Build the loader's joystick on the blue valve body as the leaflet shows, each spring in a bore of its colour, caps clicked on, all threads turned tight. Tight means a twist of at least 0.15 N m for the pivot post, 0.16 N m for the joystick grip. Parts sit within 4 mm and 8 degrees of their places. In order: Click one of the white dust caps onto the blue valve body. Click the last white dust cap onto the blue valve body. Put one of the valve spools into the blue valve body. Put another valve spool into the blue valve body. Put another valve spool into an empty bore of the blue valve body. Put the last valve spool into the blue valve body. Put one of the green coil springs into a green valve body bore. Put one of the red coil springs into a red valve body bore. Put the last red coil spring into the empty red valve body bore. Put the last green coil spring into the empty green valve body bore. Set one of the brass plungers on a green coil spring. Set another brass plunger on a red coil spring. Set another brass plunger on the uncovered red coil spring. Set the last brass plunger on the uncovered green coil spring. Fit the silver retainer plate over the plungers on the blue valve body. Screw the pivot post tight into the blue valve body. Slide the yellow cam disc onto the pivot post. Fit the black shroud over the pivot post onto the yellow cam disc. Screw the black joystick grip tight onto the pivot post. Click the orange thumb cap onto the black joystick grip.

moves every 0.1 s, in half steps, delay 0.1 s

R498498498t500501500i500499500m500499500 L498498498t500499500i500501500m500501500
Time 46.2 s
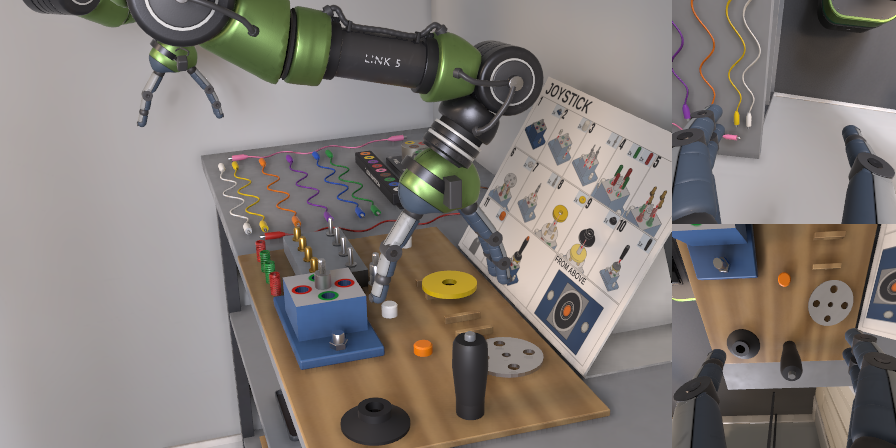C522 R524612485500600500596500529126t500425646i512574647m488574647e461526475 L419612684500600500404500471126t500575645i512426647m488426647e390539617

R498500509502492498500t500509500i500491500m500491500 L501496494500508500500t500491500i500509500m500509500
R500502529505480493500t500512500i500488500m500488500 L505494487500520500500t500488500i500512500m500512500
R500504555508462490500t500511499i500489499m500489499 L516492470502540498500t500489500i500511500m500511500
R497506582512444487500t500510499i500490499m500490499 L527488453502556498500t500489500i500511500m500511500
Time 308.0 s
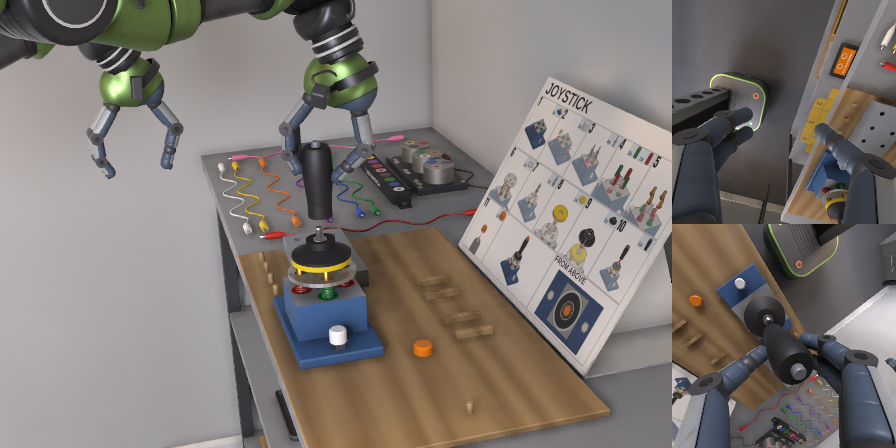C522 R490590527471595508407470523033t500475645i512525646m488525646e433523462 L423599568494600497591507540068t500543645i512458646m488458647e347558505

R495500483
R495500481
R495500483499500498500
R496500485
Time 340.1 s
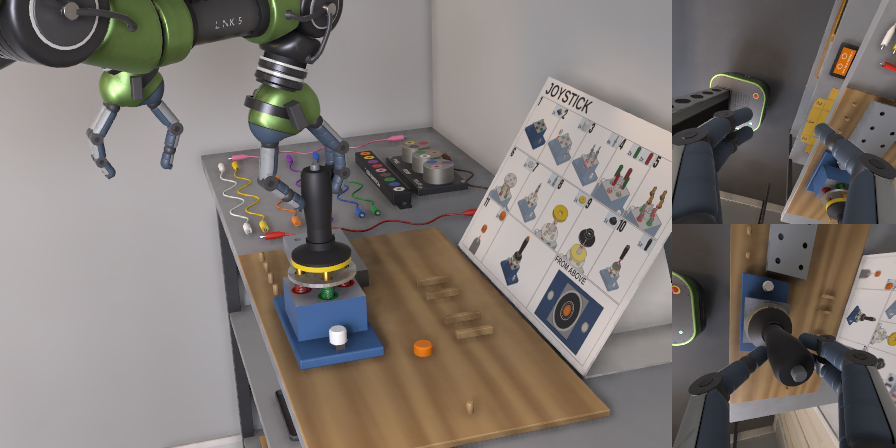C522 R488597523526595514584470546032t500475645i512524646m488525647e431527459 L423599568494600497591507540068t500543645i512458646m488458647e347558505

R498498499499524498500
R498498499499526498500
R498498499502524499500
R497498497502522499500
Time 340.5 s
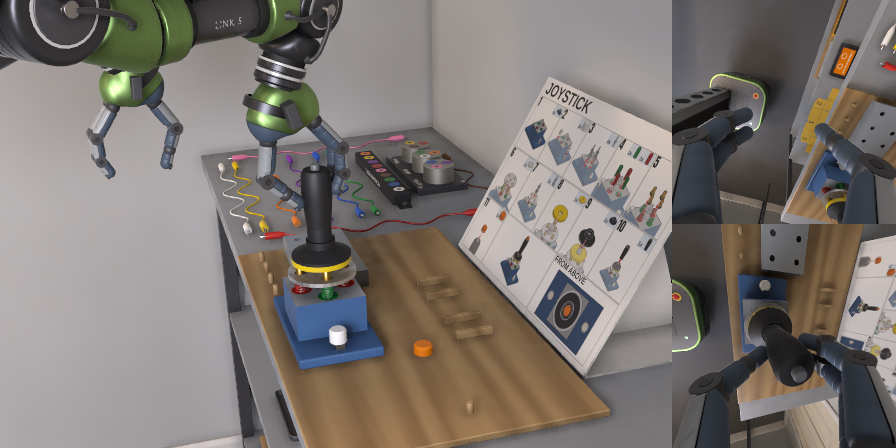C522 R488597523528595511588470536032t500475645i512524646m488525647e431527459 L423599568494600497591507540068t500543645i512458646m488458646e347558505

R499498496502518499500
R499498496t500513496m500485495
hold
hold
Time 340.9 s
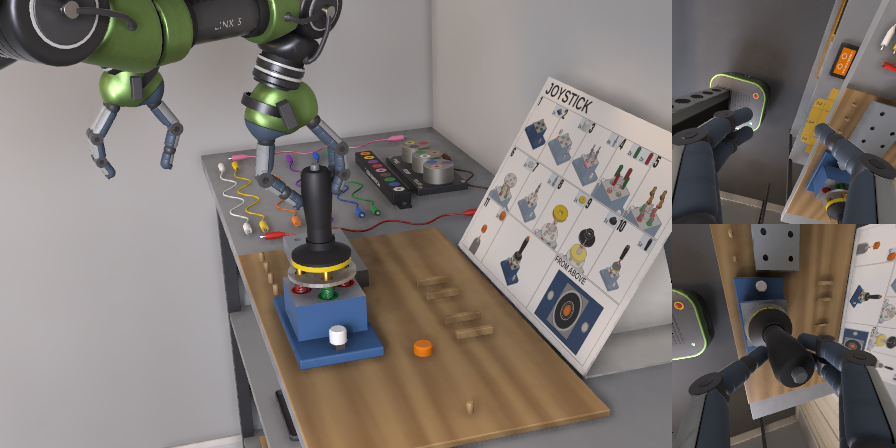C522 R488597523529595508591470528032t500475645i512523646m488526647e431527459 L423599568494600497591507540068t500543645i512458646m488458647e347558505

hold
Rt500507498i500495499m500492498
Rt500501500i500499500m500499500
Rt500498500i500502500m500501500
R500498494500500500500t500497500i500503500m500503500
Rt500497500i500504500m500504500
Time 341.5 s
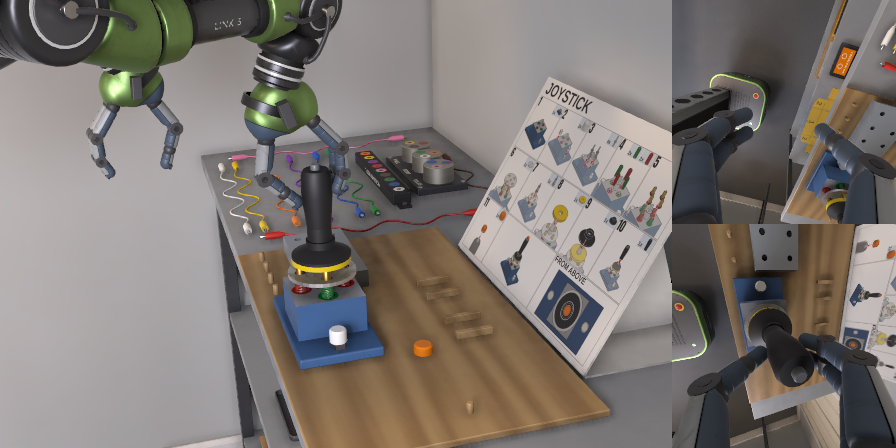C522 R488597523529595508592470527036t500473645i512525646m488528647e431527459 L423599568494600497591507540068t500543645i512458646m488458647e347558505

Rt500497500
hold
R498496499i500502500
R498494499i500502500
R497490497t500499501i500502500
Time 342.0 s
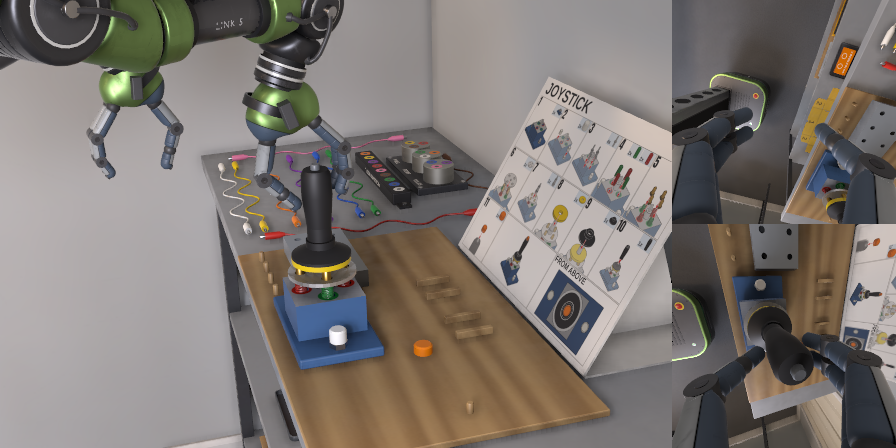C522 R488597523529595508592470527042t500470645i512528647m488531647e431527459 L423599568494600497592507540068t500543645i512458646m488458647e347558505

R497484497
R497476497m500500499
R497464497t500499500
R497454497
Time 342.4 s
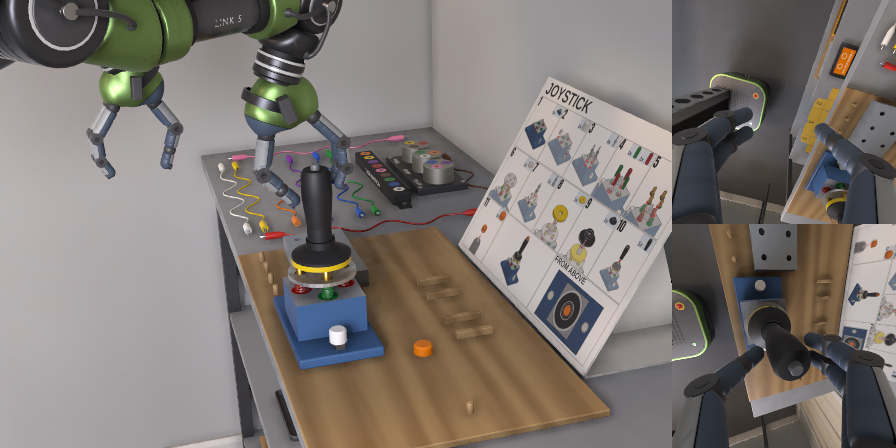C522 R488595523529595508592470527044t500469646i512530647m488531647e431527459 L423599568494600497591507540068t500543645i512458646m488458647e347558505

R499448498
R500456500
R499472498
hold
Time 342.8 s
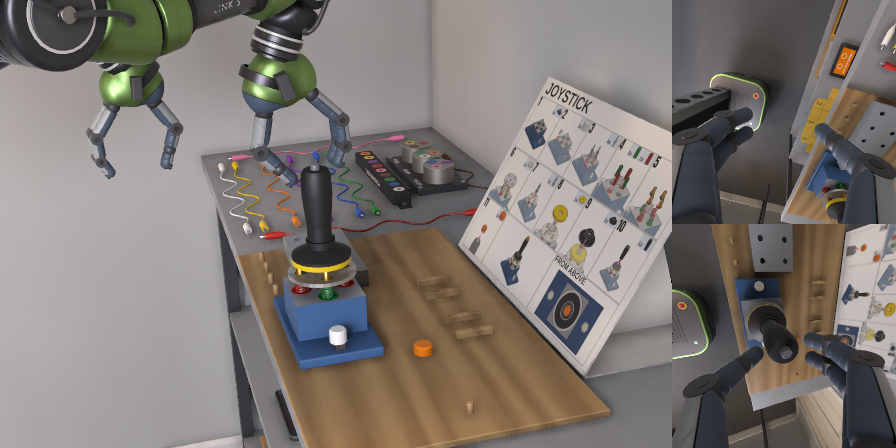C522 R488587523529595508592470527045t500468646i512530647m488531646e430528459 L423599568494600497591507540068t500543645i512458646m488458647e347558505

hold
hold
R502504491500512500500t500498500i500503500m500502500
R503510482500524500500
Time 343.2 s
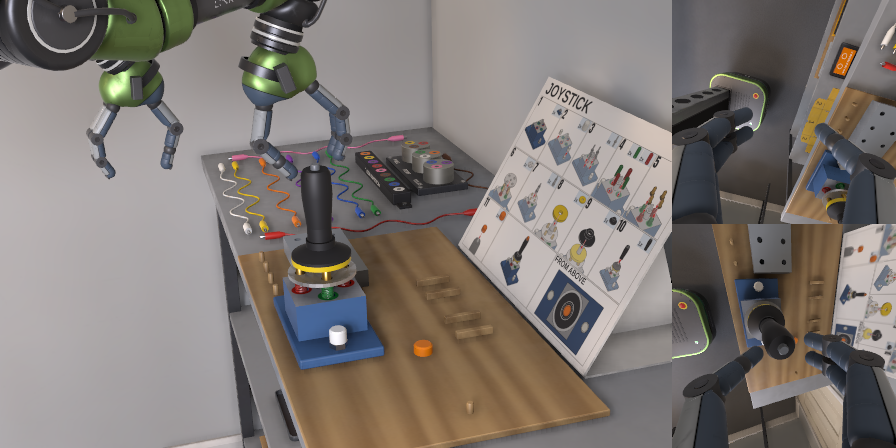C522 R488586523529595508592470527045t500468646i512530647m488531646e430527459 L423599568494600497591507540068t500543645i512458646m488458647e347558505

R507522467502528499500t500498500
R513532451502526499500
R519548433500514500500
R523558425500500500500
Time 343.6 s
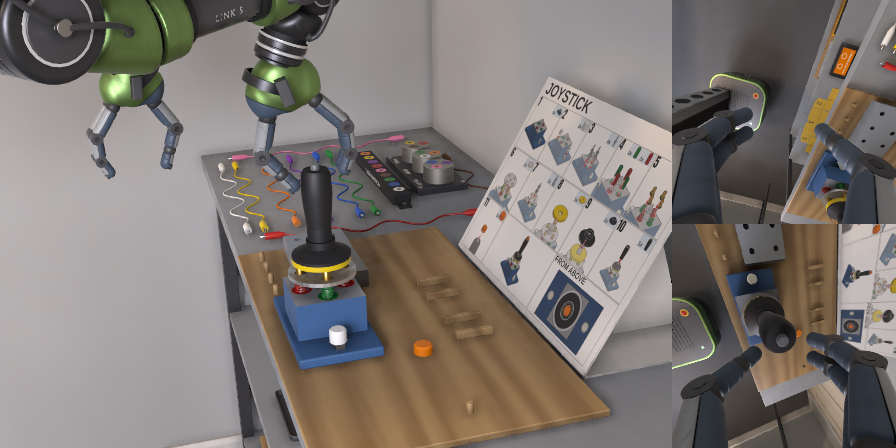C522 R490590518530595504595470513049t500466645i512533647m488532646e430530456 L423599568494600497591507540068t500543645i512458646m488458647e347558505

R515548442500482500500
R508530462501468502500
R502520479499452504500
R501518481497436505500
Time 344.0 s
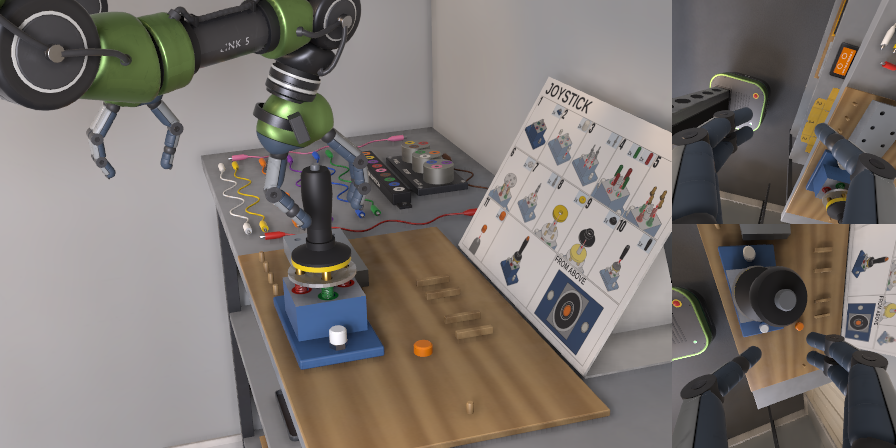C522 R493598509528596507593471523049t500466645i512533647m488533646e430534450 L423599568494600497591507540068t500543645i512458646m488458647e347558505

R502524479495422505500
R501530475494414508500
R502534470492408508500
R502538468491406507500
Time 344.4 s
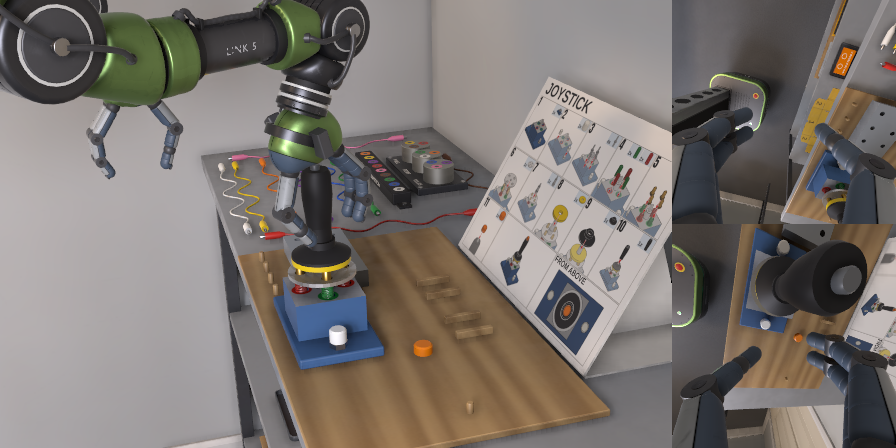C522 R494602506520597516575475561049t500466645i512533647m488533646e432533450 L423599568494600497591507540068t500543645i512458646m488458647e347558505

R502538468491406505500
R502538468491406505500
R500540469490406503500
R500540469488406503500
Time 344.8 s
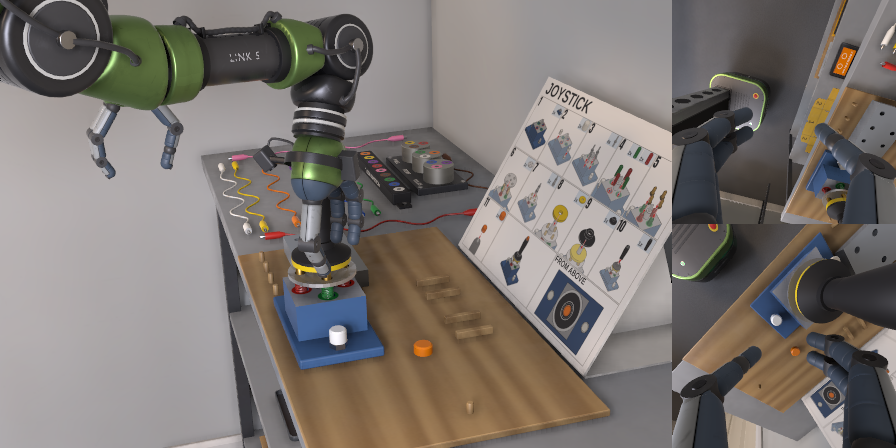C522 R494609501507598518533481592049t500466645i512533647m488533646e433531451 L423599568494600497591507540068t500543645i512458646m488458647e347558505

R499542467488406501500
R502540468489406499500
R501542466489406497500
R500540469490406494500
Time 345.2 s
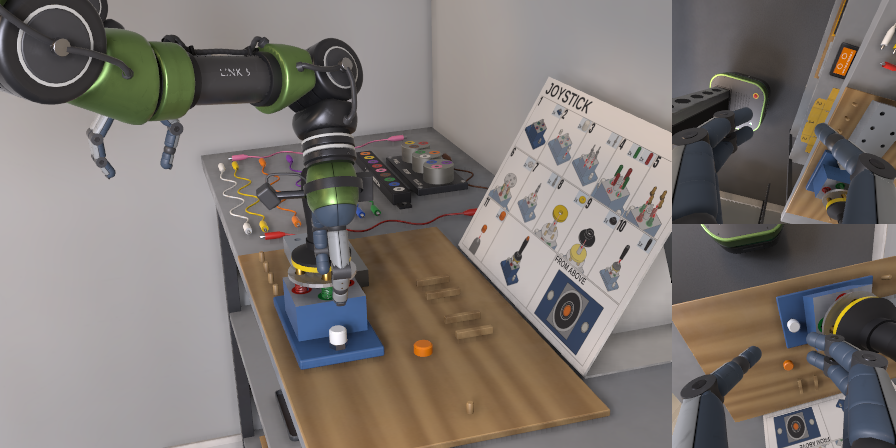C522 R494616496498599513481487597049t500466645i512533647m488533646e431533450 L423599568494600497591507540068t500543645i512458646m488458647e347558505

R500540469490406494500
R500540469492406492500
R500538469492406492500
R500538469493406491500
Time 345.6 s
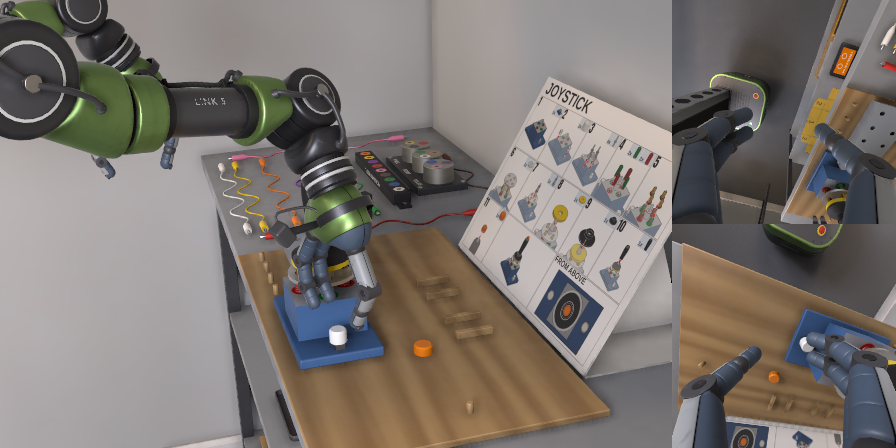C522 R495623491495600506433493574049t500466645i512533647m488533646e426539446 L423599568494600497591507540068t500543645i512458646m488458647e347558505

R500536471495408491500
R499532473497412490500
R499526480497422490500
R498518484497434490500
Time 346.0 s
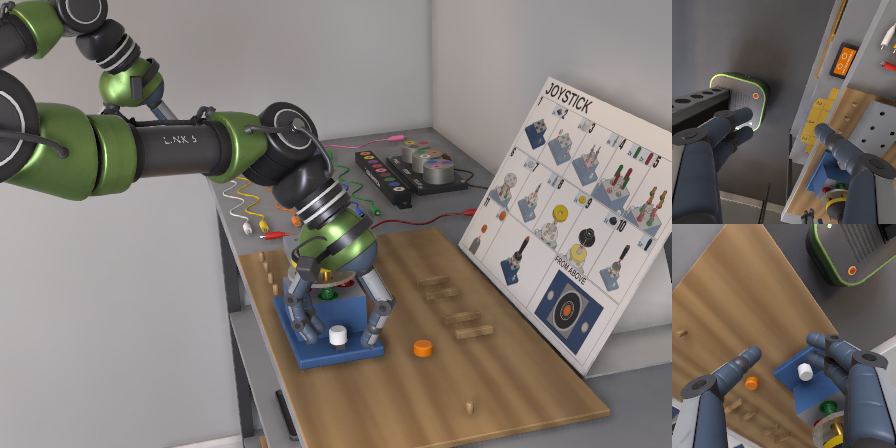C522 R495629487498600501405498530049t500466645i512533647m488533646e418546438 L423599568494600497591507540068t500543645i512458646m488458647e347558505

R499510490500452492500
R498506492501468496500
R499502496
hold
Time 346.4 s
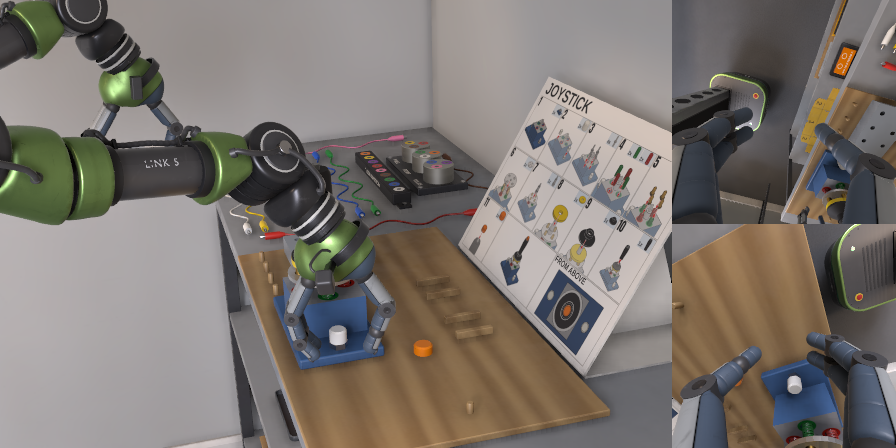C522 R495631485502600500400502503049t500466645i512533647m488533646e414550432 L423599568494600497591507540068t500543645i512458646m488458647e348558505

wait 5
R498500501
hold
hold
hold
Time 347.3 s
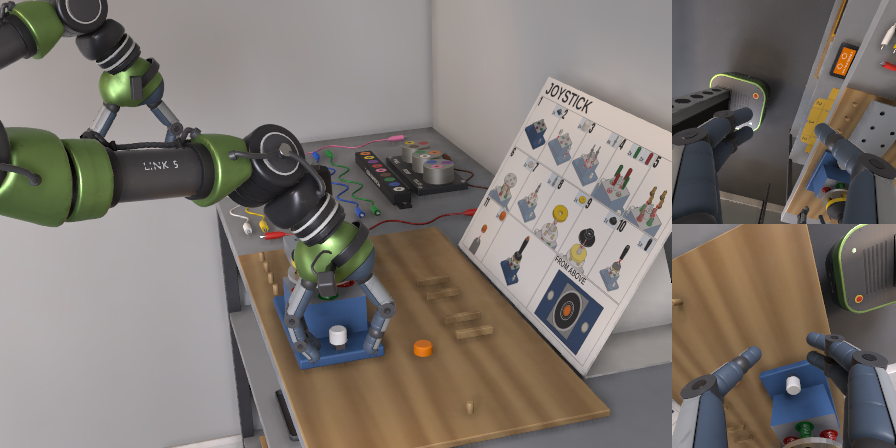C522 R495632486502600500400502502049t500466645i512533647m488533646e413550432 L423599568494600497591507540068t500543645i512458646m488458647e348558505

B501500500
B507503500
R499498498 B520509500
B533515500
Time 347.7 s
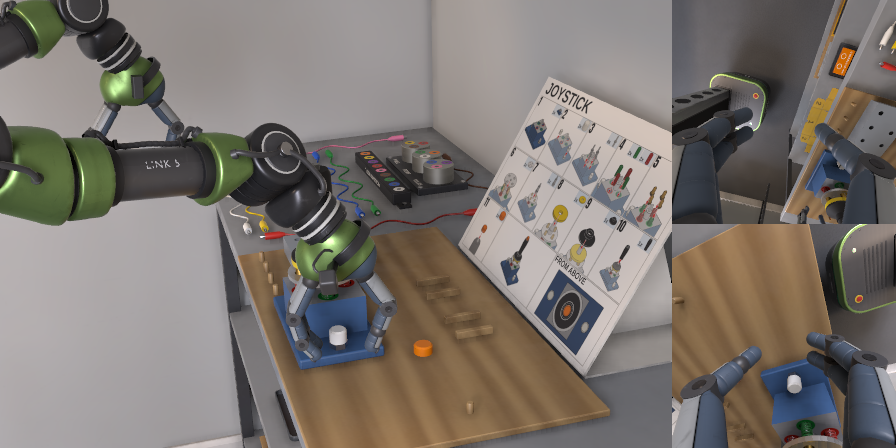C522 R496631486502600501400502501049t500466645i512533647m488533646e414550433 L423598569494600497591506540068t500543645i512458646m488458647e348558505

B542519500
R510506508498498501500 B546520500
B545519500
B537516499
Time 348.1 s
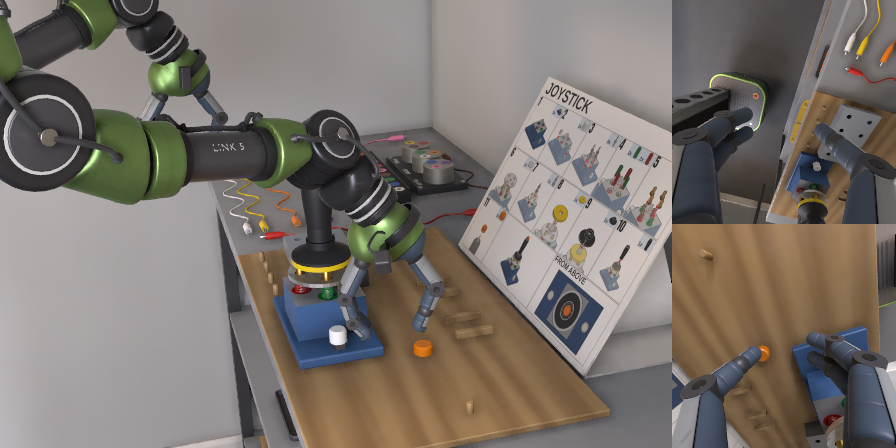C522 R513632499502600500400502501049t500466645i512533647m488533646e429550444 L440599582494600497591507540068t500543645i512458646m488458647e363558516

B526512499
B512506500
R487492491
hold
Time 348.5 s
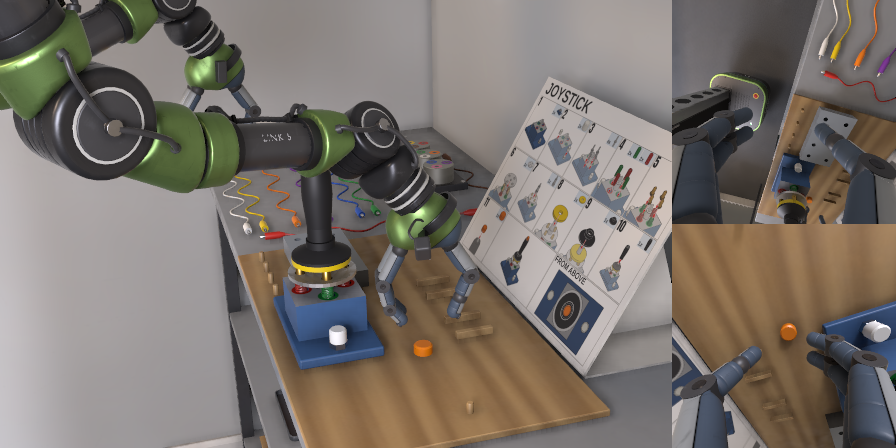C522 R521632506502600500400502501049t500466645i512533647m488533646e438551451 L449599588493600497592507540068t500543645i512458646m488458647e373558524

hold
hold
hold
hold
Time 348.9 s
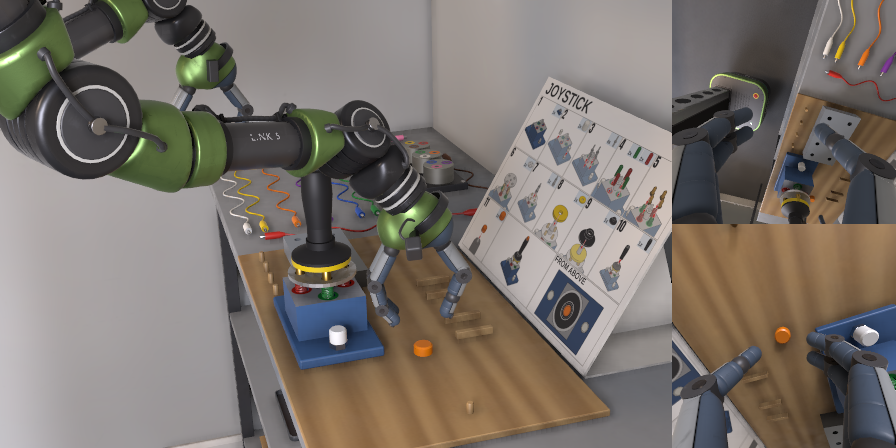C522 R520631504502600500400502501049t500466645i512533647m488533646e438550451 L447599587494600497592507540068t500543645i512458646m488458647e373558524

hold
hold
hold
hold
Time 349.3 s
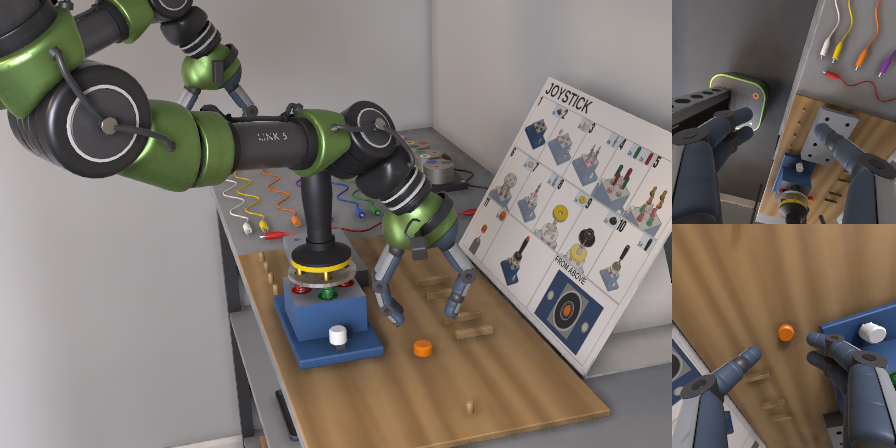C522 R521631505502600500400502501049t500466645i512533647m488533646e439550451 L448599588494600497592507540068t500543645i512458646m488458647e373558524

hold
hold
R499510498t500502500i500498500m500498500
R499518496t500505500i500495500m500495500
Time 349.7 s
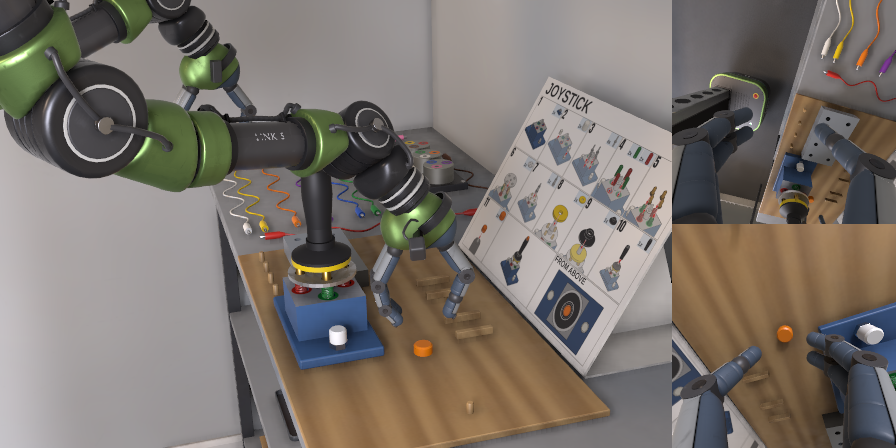C522 R520632505502600500400502501049t500466645i512533647m488532646e439550451 L448599587494600497592507540068t500543645i512458646m488458647e373558524

R496520495
R498516494t500505500i500495500m500495500
R499510496t500505500i500495500m500496500
Rt500505500i500495500m500496500
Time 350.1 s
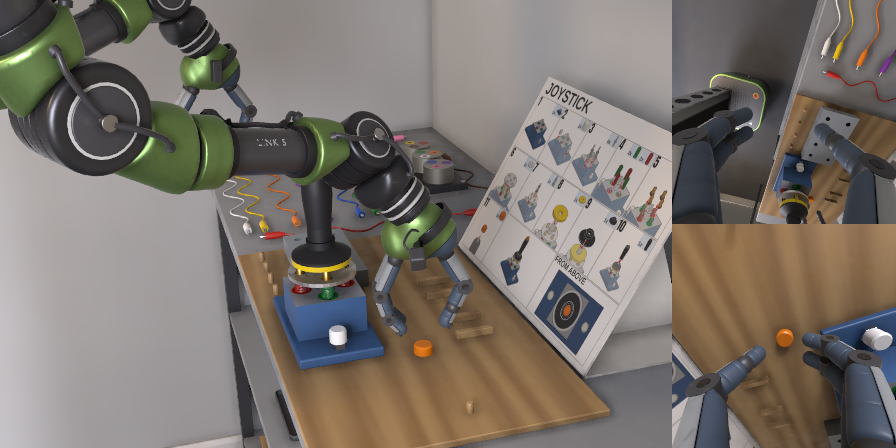C522 R520635505502600500400502501038t500472646i512527647m488527646e439550452 L448599587494600497592507540068t500543645i512458646m488458647e373558524

Rt500502500i500498500m500499500
Rt500507498i500495499m500495499
Rt500502500i500498500m500499500
Rt500507498i500495499m500495499
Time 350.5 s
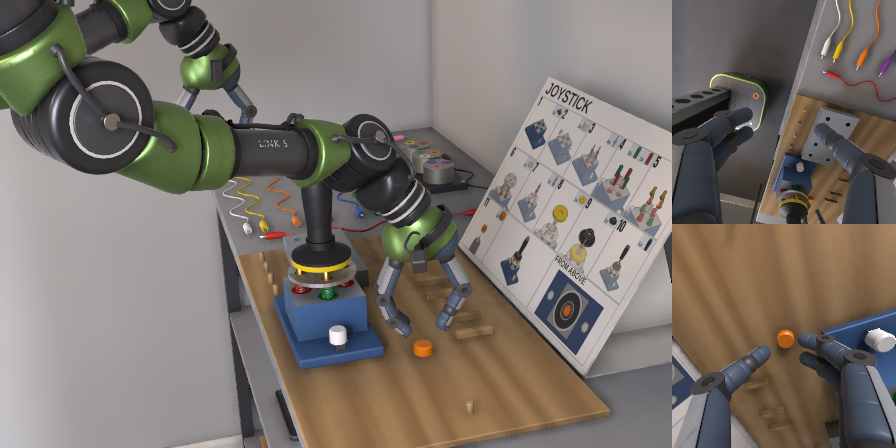C522 R521635505502600500400502501028t500478645i512522646m488523646e440550452 L448599587494600497592507540068t500543645i512458646m488458647e373558524

Rt500498501i500501501m500500501
Rt500497501
hold
Ri500501500
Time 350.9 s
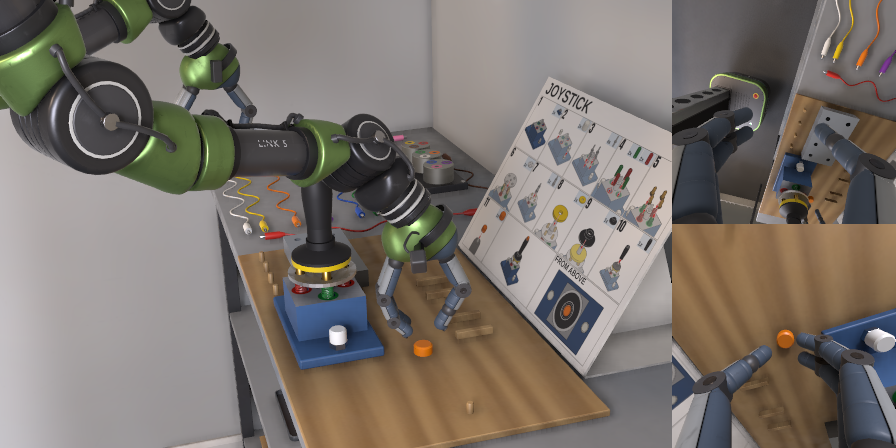C522 R521635504502600500400502501028t500477645i512522647m488523647e440550452 L448599587494600497592507540068t500543645i512458646m488458647e373558524

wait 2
R498512499501500502500
R500524500
R500534500
R500536500
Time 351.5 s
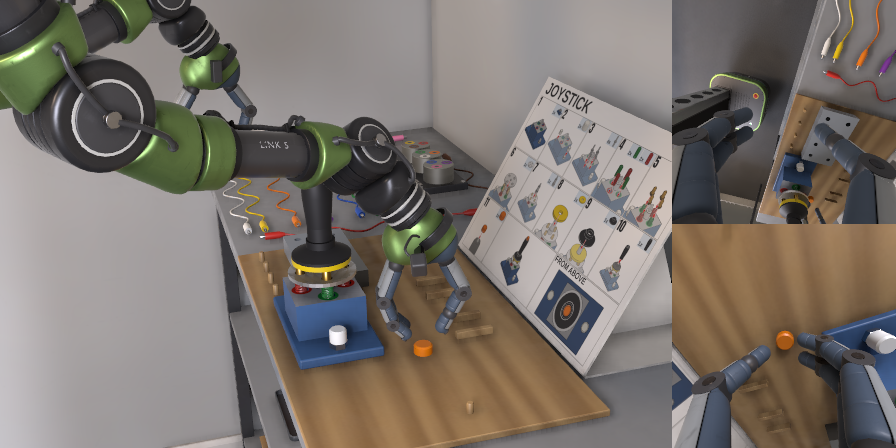C522 R520637504501600500400501501029t500476646i512523647m488523647e440549453 L448599587494600497592507540068t500543645i512458646m488458647e373558524

R500530500
R498522499
hold
hold
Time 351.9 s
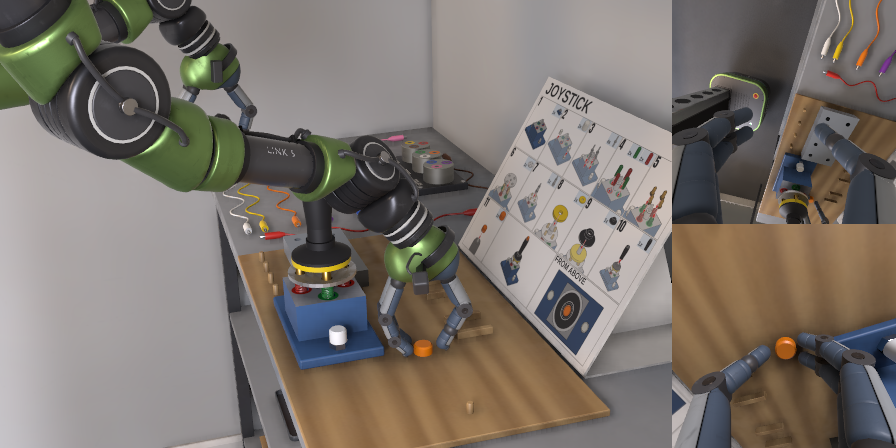C522 R521642505501600500400501501029t500476646i512523647m488523647e443547455 L448599587494600497592507540068t500543645i512458646m488458647e373558524

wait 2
Ri500501500
Rm500501500
Rt500505500i500496500m500495500
hold
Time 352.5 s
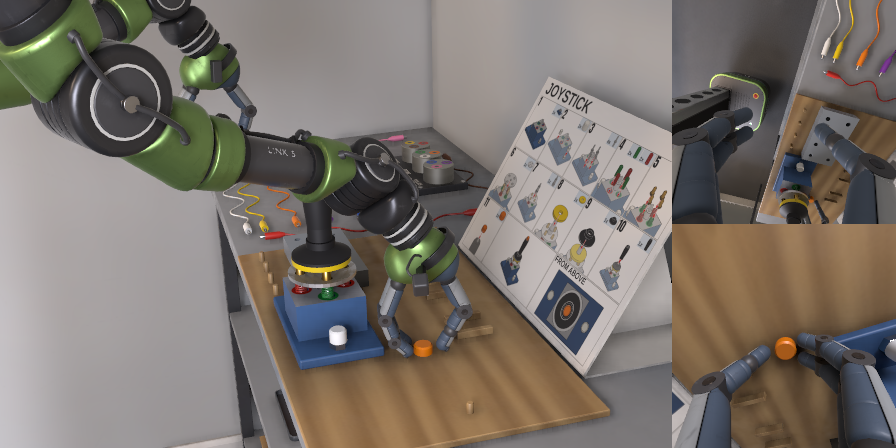C522 R521643505501600500400501501029t500476646i512522646m488523646e444547455 L448599587494600497592507540068t500543645i512458646m488458647e373558524

Rt500505500
Rt500505500i500495500m500494500
Rt500505500i500495500
Rt500503500i500498500m500494500
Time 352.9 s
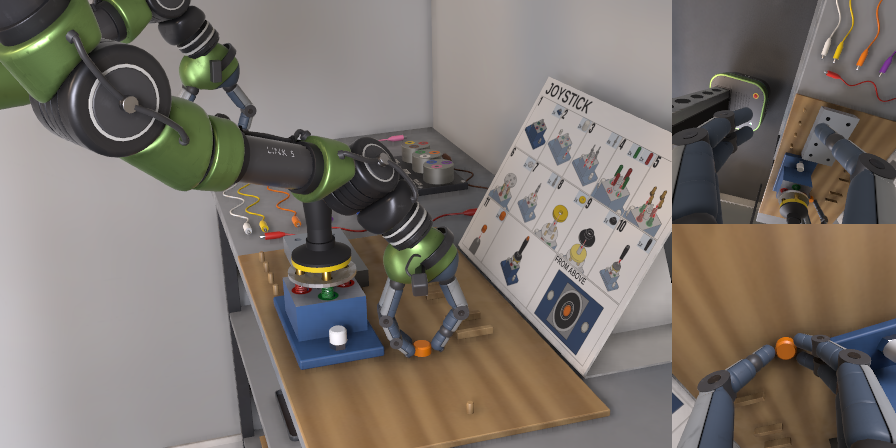C522 R520643505501600500400501501021t500482646i512518647m488521647e444547455 L448599587494600497592507540068t500543645i512458646m488458647e373558524

Rt500500499i500501500m500493500
R501504498m500493499
Rm500492499
hold
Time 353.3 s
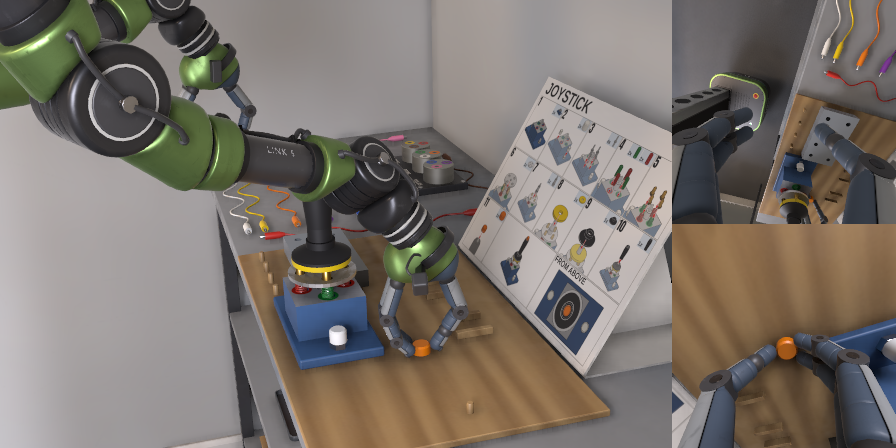C522 R520642505501600500400501500020t500483645i512519647m488521648e444547455 L448599587494600497592507540068t500543645i512458646m488458647e373558524

Rt500499501
Rm500491499
hold
hold
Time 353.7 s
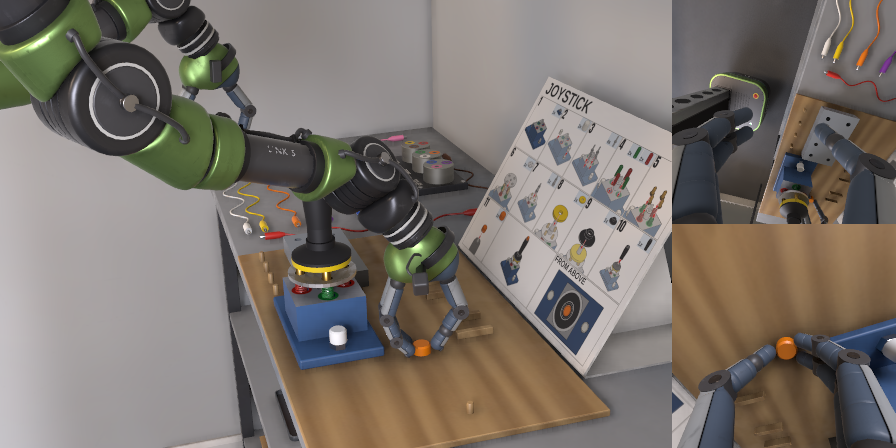C522 R520642505501600500400501500021t500482646i512519647m488521648e444547456 L448599587494600497592507540068t500543645i512458646m488458647e373558524

Rt500502499i500499499m500495498
Rt500505498i500496499m500493497
Rt500508497i500494498m500490497
Rt500509497i500492498m500489497
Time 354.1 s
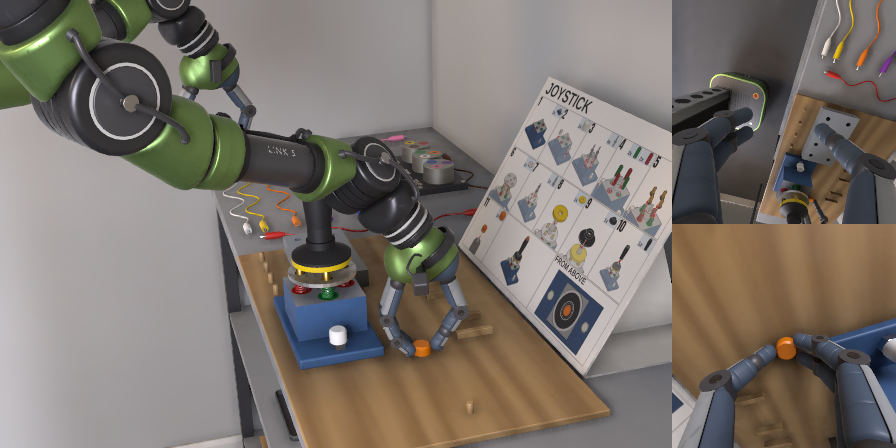C522 R521643505501600500400501500019t500483645i512518646m488520647e444547456 L448599587494600497592507540068t500543645i512458646m488458647e373558524

Rm500492498
R497502497
R497498497
R497490497
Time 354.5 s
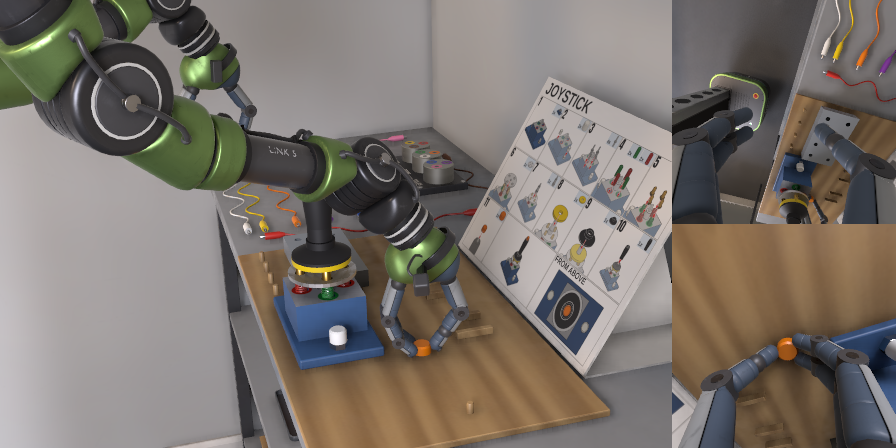C522 R521643505501600500400501501015t500485645i512517646m488518647e444547456 L448599587494600497592507540068t500543645i512458646m488458647e373558524

R499476496
R498456499
R496434499500502500500
R494410500
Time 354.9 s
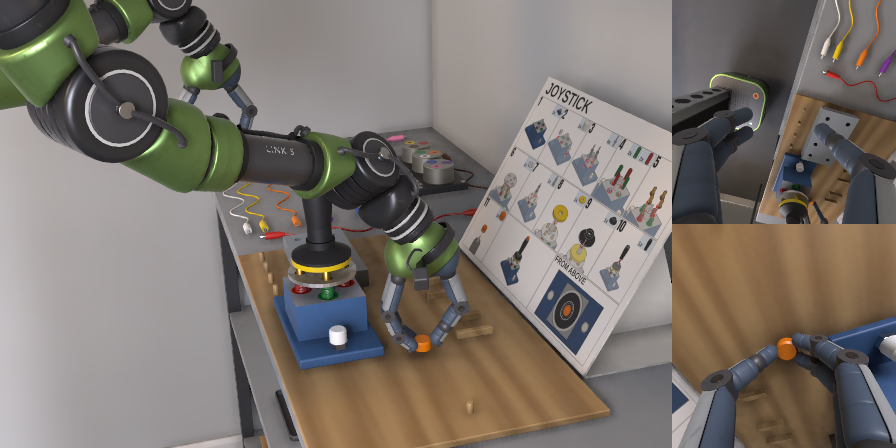C522 R521640505501600500400501501015t500485645i512517646m488517647e442548454 L448599587494600497592507540068t500543645i512458646m488458647e373558524

R490392503500504500500
R486378508500504500500
R479372514500506500500
R472372518500506500500
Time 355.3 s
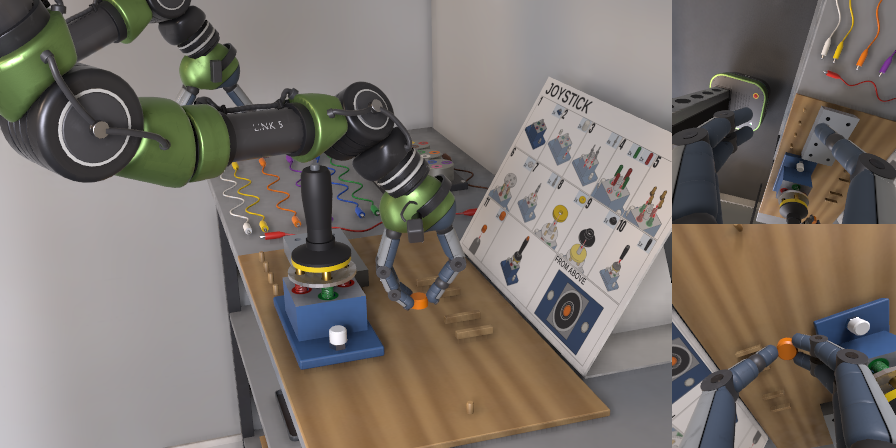C522 R520623506502600500400502503015t500485645i512517646m488517647e437551450 L448599587494600497592507540068t500543645i512458646m488458647e373558524

R465372522500508500500
R454378527498510501500
R445384534498512501500
R435392543501514502500
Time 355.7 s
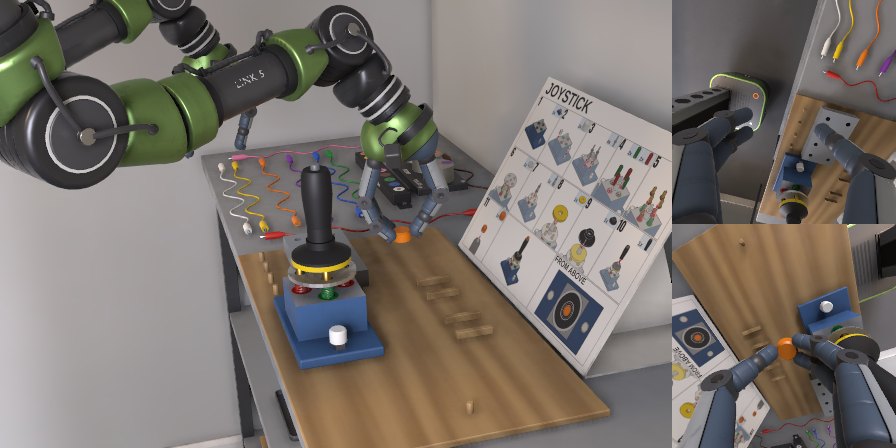C522 R515602509502600500400502507015t500485645i512517646m488517647e434552450 L448599587494600497592507540068t500543645i512458646m488458646e373558524

R427404549501514502500
R415418555501516502500
R415438555498516501500
R423460550500516500500
